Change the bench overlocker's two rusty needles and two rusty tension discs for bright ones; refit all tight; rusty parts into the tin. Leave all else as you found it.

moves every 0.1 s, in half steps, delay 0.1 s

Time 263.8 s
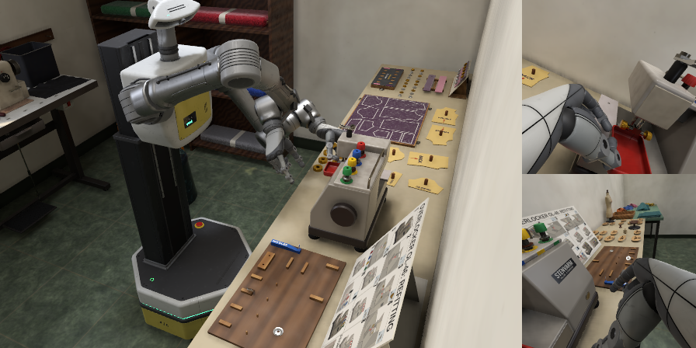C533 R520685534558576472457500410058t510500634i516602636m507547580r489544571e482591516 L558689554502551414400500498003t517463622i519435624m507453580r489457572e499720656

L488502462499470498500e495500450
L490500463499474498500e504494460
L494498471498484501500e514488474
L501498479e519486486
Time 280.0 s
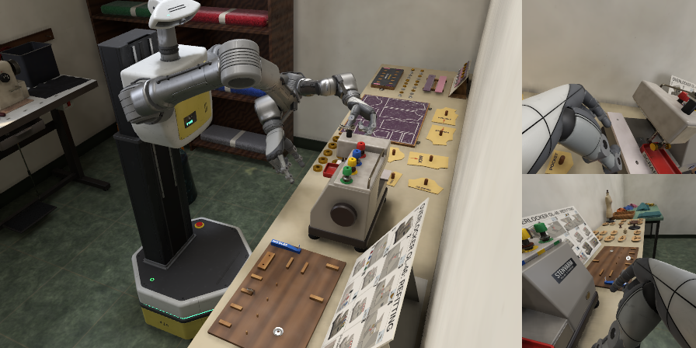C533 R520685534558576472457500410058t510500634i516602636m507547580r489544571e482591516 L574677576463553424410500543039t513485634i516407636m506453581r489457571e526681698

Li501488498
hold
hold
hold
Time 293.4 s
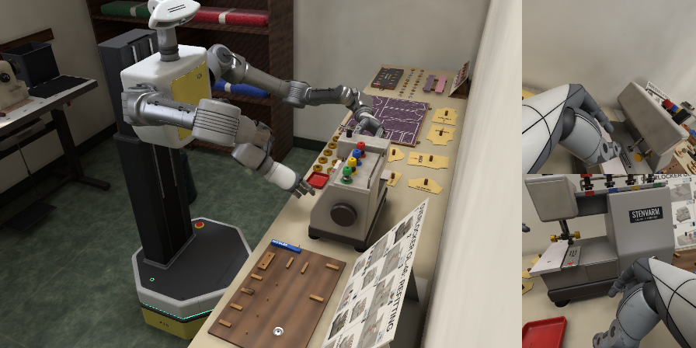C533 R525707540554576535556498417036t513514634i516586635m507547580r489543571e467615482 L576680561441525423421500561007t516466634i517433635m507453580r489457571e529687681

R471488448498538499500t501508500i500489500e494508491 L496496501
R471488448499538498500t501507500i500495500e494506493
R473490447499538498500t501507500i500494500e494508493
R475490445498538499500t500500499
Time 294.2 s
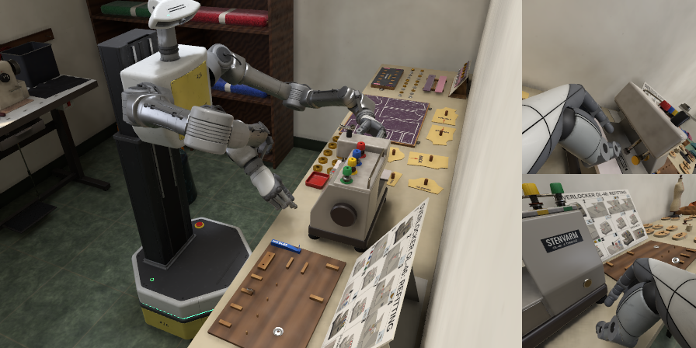C533 R515703516566575499503496400014t515527634i517569635m507547580r489543571e462617478 L576680561441524423421500561007t516466634i517433635m507453580r489457571e529687681

R475490447498538499500t500505499i500494499m500500499r500500499
R475488447497538497500t500502500i499501500m500501500r500500499e495492497
R475490445498538499500r499500500e499480504
R475492447498536499500r500500501e499476504 L498498501
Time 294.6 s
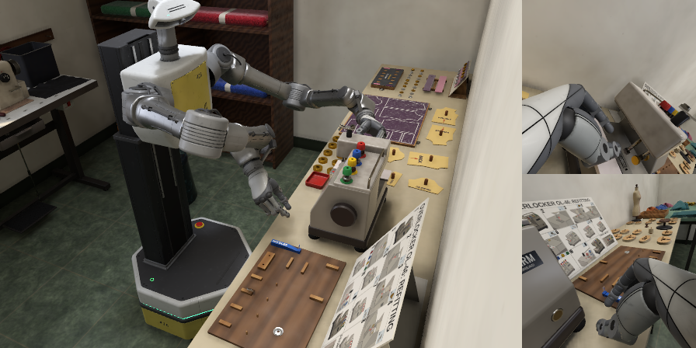C533 R509701503564574480476495403012t515530634i516569635m507547580r489543571e460616477 L576680561441524423421500561007t516466634i517433635m507453580r489457571e529687681

R479502448499528498500i500501500e497480503
R486514450500518500500m500499500e490492494
R490522455
R491526461
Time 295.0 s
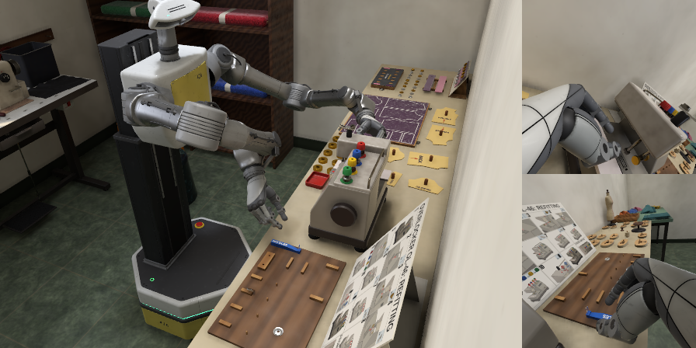C533 R506703491560574469459495409014t515530634i516571635m507547581r489543572e458614475 L576680561441524423421500561007t516466634i517433635m507453580r489457571e529687681

R494516479
R496504493
R498498501
hold
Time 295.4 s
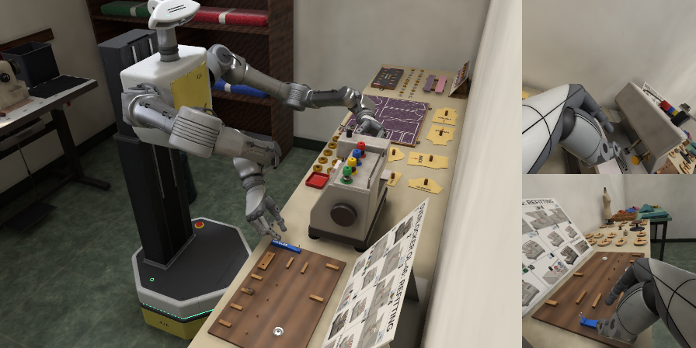C533 R505706487560574469459495409013t515530634i516571635m507547581r489543572e456615474 L576680561441524423421500561007t516466634i517433635m507453580r489457571e529687681

hold
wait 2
R501498502
hold
hold
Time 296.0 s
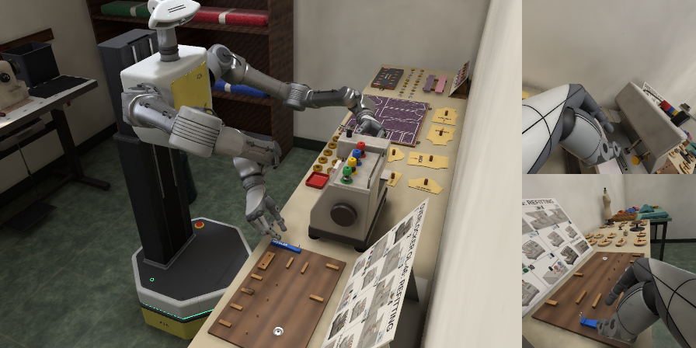C533 R505706487560574469459495409013t515530634i516571635m507547581r489543572e456615474 L576680561441524423421500561007t516466634i517433635m507453580r489457571e529687681

hold
R505516496499504498500
R512534492499506498500
R516542491500506500500
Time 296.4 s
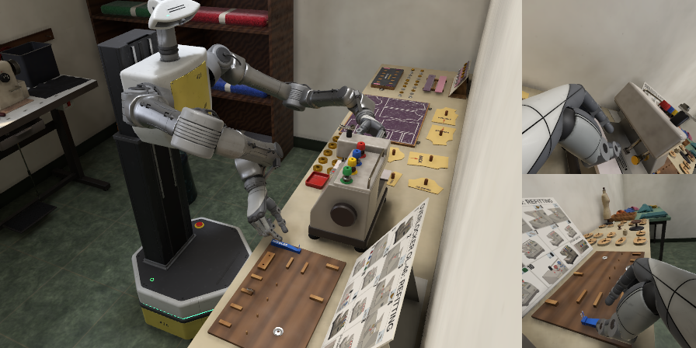C533 R507709487559573467456495410013t515530634i516571635m507547581r489543572e458618475 L576680561441524423421500561007t516466634i517433635m507453580r489457571e529687681

R515538494500504500500
R509530495
R505522496
R502512499
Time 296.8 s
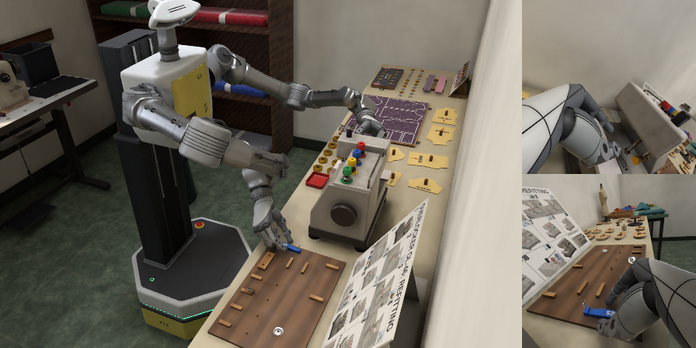C533 R509717485559574466455495411013t515530634i516571635m507547581r489543572e461624476 L576680561441524423421500561007t516466634i517433635m507453580r489457571e529687681

R498502501500502500500
hold
hold
Rt500502500i500499500
Rt501505500i500496500
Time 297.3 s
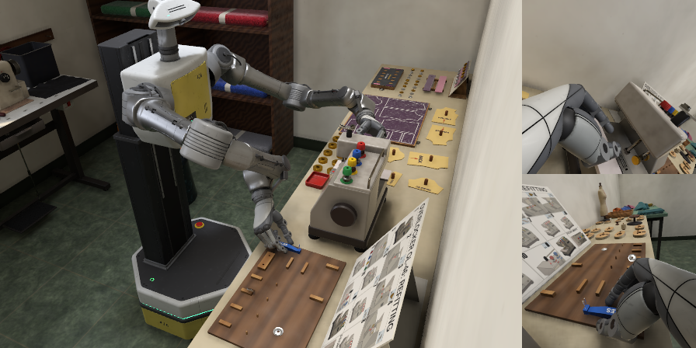C533 R509717485558574465454495411013t515530634i516571635m507547581r489543572e461624476 L576680561441524423421500561007t516466634i517433635m507453580r489457571e529687681

Ri500496500
Rt501506500i500495500
Rt500501500i500495500
Ri500495500
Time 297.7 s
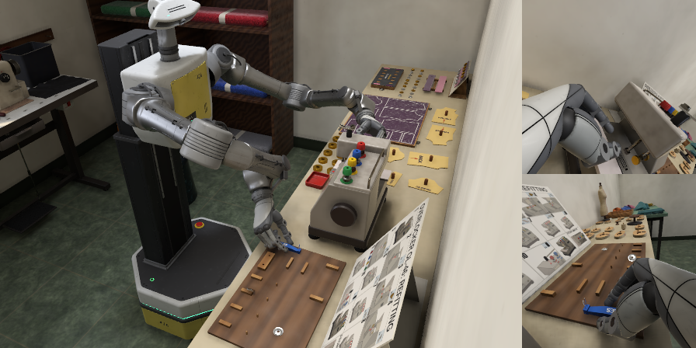C533 R509717485558574466454495411007t516533635i517566635m507547581r489543572e461624476 L576680561441524423421500561007t516466634i517433635m507453580r489457571e529687681

Ri501495500
Ri501495500
Ri501495500
Ri500495500
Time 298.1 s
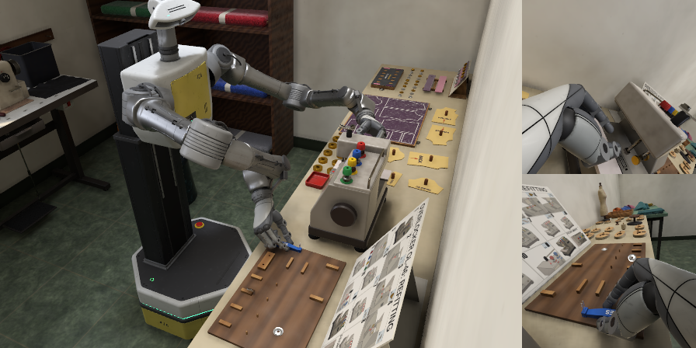C533 R509717485558574465454495411006t515532635i518561636m507547581r489543572e461624476 L576680561441524423421500561007t516466634i517433635m507453580r489457571e529687681

Rt501511497i501492497m500500499r500500499
Rt503529490i504476488m500500497r500500497
Rt506542480i508465478m500500496
Rt505538483i506471483r500500497
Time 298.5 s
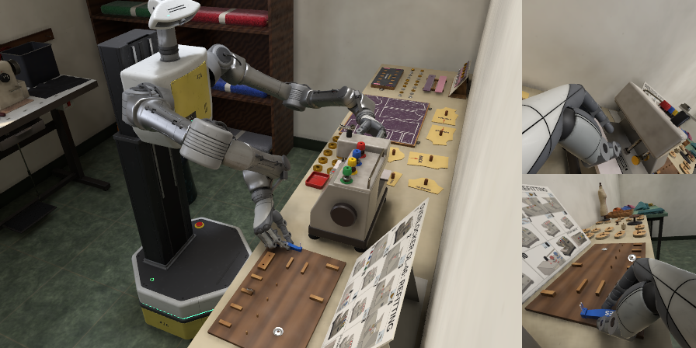C533 R510717485558574466454495411003t516533635i519556635m507547578r489544569e461624476 L576680561441524423421500561007t516466634i517433635m507453580r489457571e529687681

Rt506542480i506469481m500500497r500500497
Rt506545477i507465478m500500497r500500497
Rt506546476i508463476m500500497r500500497
Rt506546476m500500497r500501497
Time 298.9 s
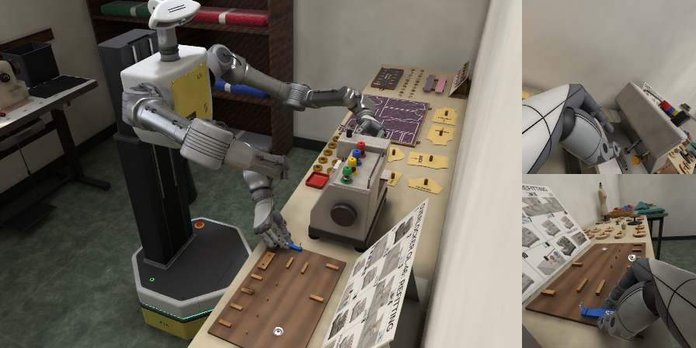C533 R510717485558574466454495411002t516534634i518557635m507547574r489544566e461624476 L576680561441524423421500561007t516466634i517433635m507453580r489457571e529687681

Rt506546476m500500497r500501497
Rt506546476m500500497r500501497
Rt506546476m500500497r500501497
Rt506546476m500500497
Rt507546476m500501498r500501498
Rt507546476m500501498r500501499
Rt507546476m500501499
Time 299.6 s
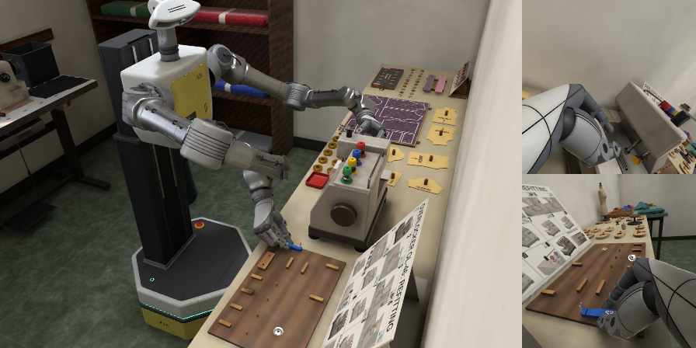C533 R510717485558574466454495411003t516534634i518557635m507548568r489546560e461624476 L576680561441524423421500561007t516466634i517433635m507453580r489457571e529687681

Rt507546476m500501499
Rr500496502
hold
Rr500496503
hold
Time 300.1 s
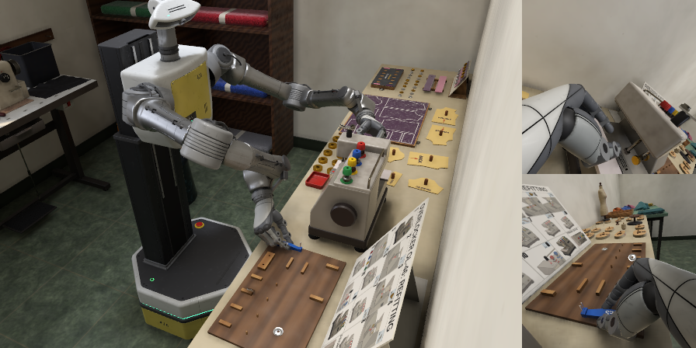C533 R510717485558574466454495411003t516534634i518557635m507549568r489542562e461624476 L576680561441524423421500561007t516466634i517433635m507453580r489457571e529687681

Rr500499501
hold
hold
hold
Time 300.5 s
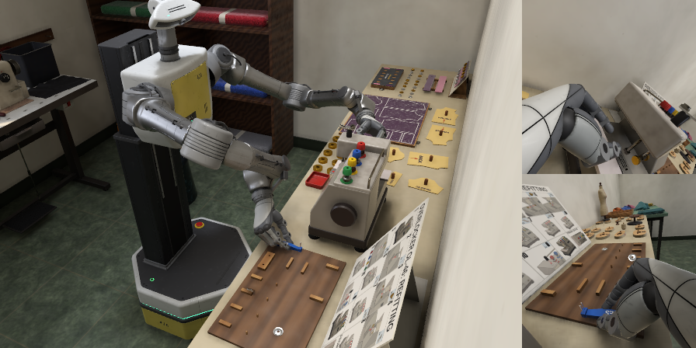C533 R510717485558574466454495411003t516534634i518557635m507549568r489541563e461624476 L576680561441524423421500561007t516466634i517433635m507453580r489457571e529687681

hold
hold
R498476499
R498456499
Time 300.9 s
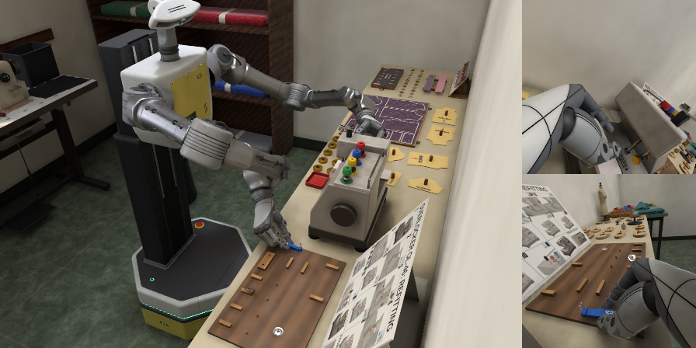C533 R509717485558574466454495411003t516534634i518557635m507549568r489541563e461623476 L576680561441524423421500561007t516466634i517433635m507453580r489457571e529687681

R500448506
R503450518
R508452545
R513454571500502500500e545478542
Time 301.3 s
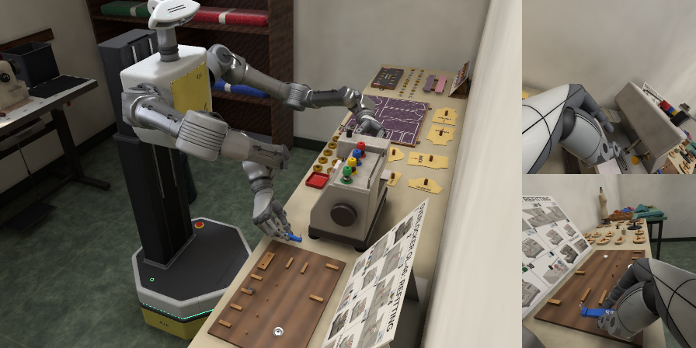C533 R510706488558574465454495411003t516534634i518557635m507549568r489541563e461616477 L576680561441524423421500561007t516466634i517433635m507453580r489457571e529687681

R517458593500504500500e569464570
R520458602e581446598
R521460606500502500500e577436616
R522460604500504500500e566438621
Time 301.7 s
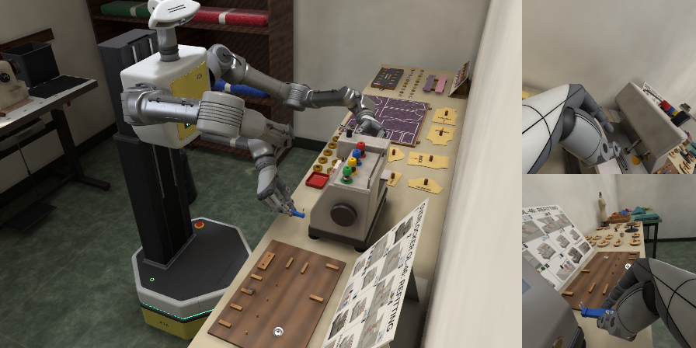C533 R514697508558574465453495412003t516535634i518557635m507549568r489541563e476605496 L576680561441524423421500561007t516466634i517433635m507453580r489457571e529687681

R525468601e553458610
R533474597500502500500e544468606
R537484591e538486593
R540490586e532500580
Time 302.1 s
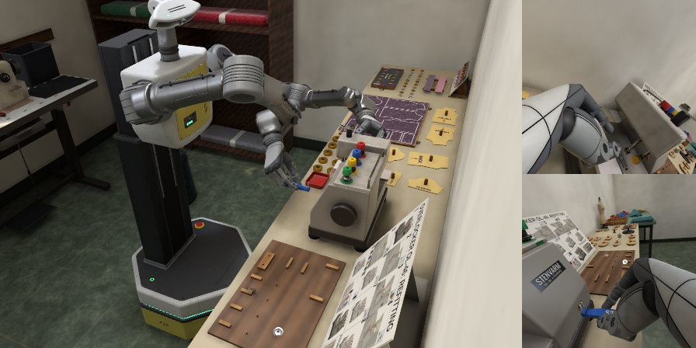C533 R521691530557573463451494413003t516535634i518557635m507549568r489541563e486598519 L576680561441524423421500561007t516466634i517433635m507453580r489457571e529687681

R543496582e527496590
R546498577e523502585
R547498566e519516563
R547498549
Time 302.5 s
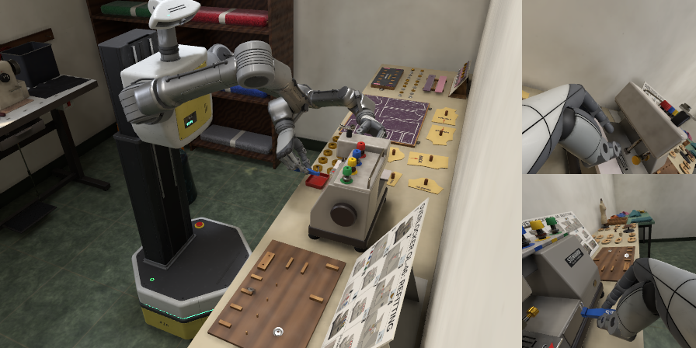C533 R531690547557573463450494413003t516535634i518557635m507549568r489541563e491599537 L576680561441524423421500561007t516466634i517433635m507453580r489457571e529687681

R543500521
R539500498
R537500484
R533500483
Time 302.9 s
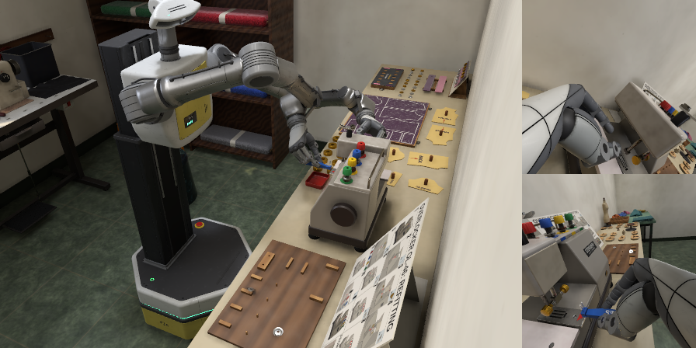C533 R541690551556574463450494413003t516535634i518557635m507549568r489541563e493602540 L576680561441524423421500561007t516466634i517433635m507453580r489457571e529687681

R520498488
hold
hold
hold
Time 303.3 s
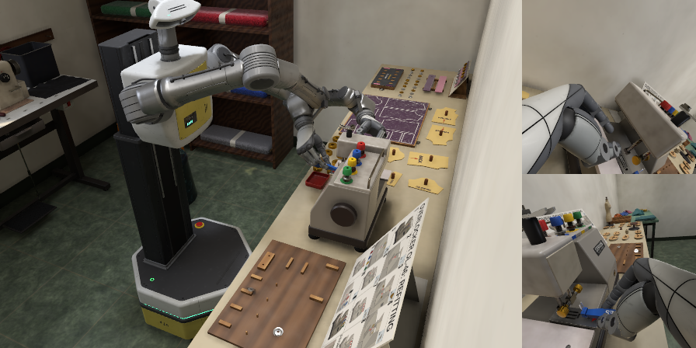C533 R545690549557574463451495413003t516535634i518557635m507549568r489541563e493602539 L576680561441524423421500561007t516466634i517433635m507453580r489457571e529687681

hold
hold
R495500497
hold
hold
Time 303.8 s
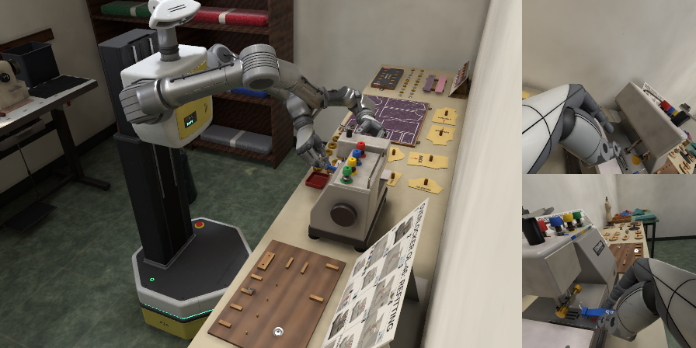C533 R544691549557573463451495413003t516535634i518557635m507549568r489541563e493602539 L576680561441524423421500561007t516466634i517433635m507453580r489457571e529687681

hold
R505498496505500496500
R512498492511500493500
R513500488514498492500
R511500489512498492500
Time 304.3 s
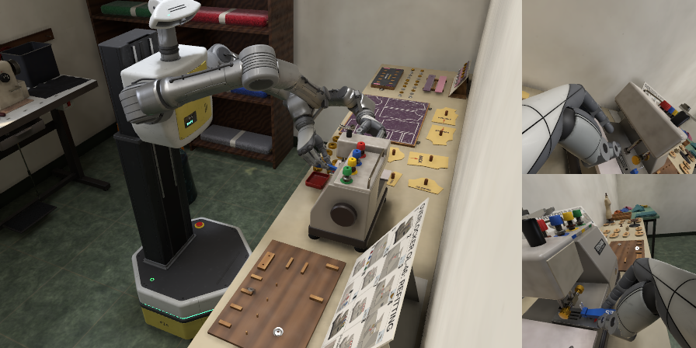C533 R547691548559573467451501413003t516535634i518557635m507549568r489541563e492602535 L576680561441524423421500561007t516466634i517433635m507453580r489457571e529687681

R507498494507498496500
hold
hold
hold
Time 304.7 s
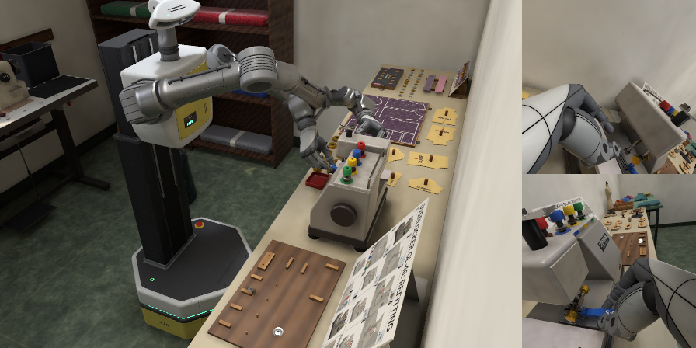C533 R548691547561573471452506413003t516535634i518557635m507549568r489541563e492601533 L576680561441524423421500561007t516466634i517433635m507453580r489457571e529687681

R498496499501500498500
R498494499
R496492501
R496492501
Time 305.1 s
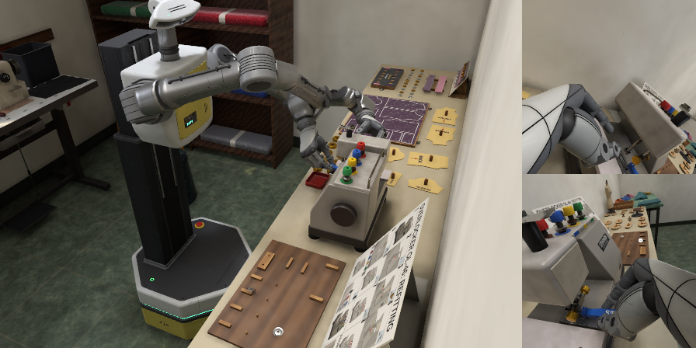C533 R548690547562573471452507413003t516535634i518557635m507549568r489541563e491601533 L576680561441524423421500561007t516466634i517433635m507453580r489457571e529687681

R498496499500502500500
R498498499
hold
hold
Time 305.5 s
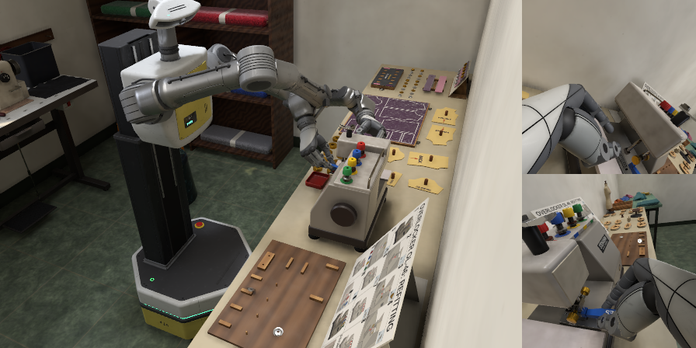C533 R548690548562573471451507413003t516535634i518557635m507549568r489541563e491601533 L576680561441524423421500561007t516466634i517433635m507453580r489457571e529687681

R498486499
R498478499
R498484499
Rr500499501
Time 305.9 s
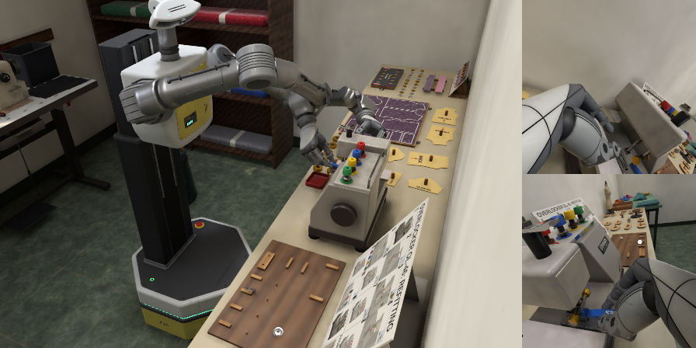C533 R548688548561574471451506413003t516534634i518557635m507549568r489541563e491599533 L576680561441524423421500561007t516466634i517433635m507453580r489457571e529687681

R496490499
hold
Rr500499502
hold
